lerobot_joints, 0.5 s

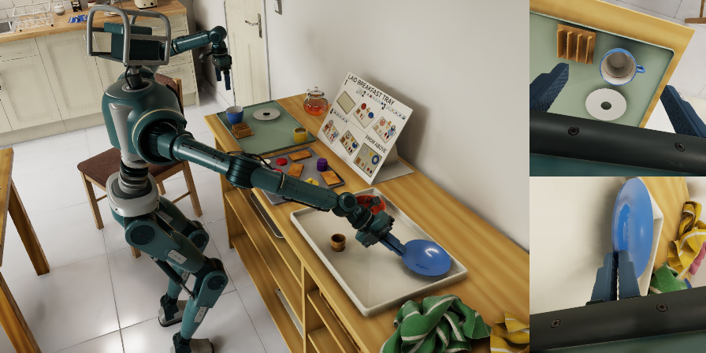R joints 87 61 -122 44 -118 22 -24, 579 -734 44, 57 -57 -59, 40 -44 80, 5. L joints 103 66 -84 105 100 -105 41, 419 332 215, 0 0 -100, -1 100 0, 110. Torso joints 381. Base. Camera -112 -1535 976, 29 79 -55, 92 -38 -6
{"right_j1.pos": 86.5, "right_j2.pos": 61.1, "right_j3.pos": -122.2, "right_j4.pos": 43.7, "right_j5.pos": -117.6, "right_j6.pos": 22.3, "right_j7.pos": -23.7, "right_grip.pos": 4, "left_j1.pos": 102.9, "left_j2.pos": 66.5, "left_j3.pos": -84.3, "left_j4.pos": 105.4, "left_j5.pos": 100.1, "left_j6.pos": -105.3, "left_j7.pos": 41.2, "left_grip.pos": 100, "t1.pos": 380.8, "forward.pos": 0.0, "left.pos": 0.0, "turn_left.pos": 0.0}

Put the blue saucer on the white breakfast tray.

{"right_j1.pos": 85.0, "right_j2.pos": 60.7, "right_j3.pos": -122.1, "right_j4.pos": 43.6, "right_j5.pos": -115.8, "right_j6.pos": 21.9, "right_j7.pos": -24.8, "right_grip.pos": 18, "left_j1.pos": 103.0, "left_j2.pos": 66.5, "left_j3.pos": -84.3, "left_j4.pos": 105.4, "left_j5.pos": 100.2, "left_j6.pos": -105.4, "left_j7.pos": 41.2, "left_grip.pos": 100, "t1.pos": 380.8, "forward.pos": -0.1, "left.pos": -0.1, "turn_left.pos": 0.0}
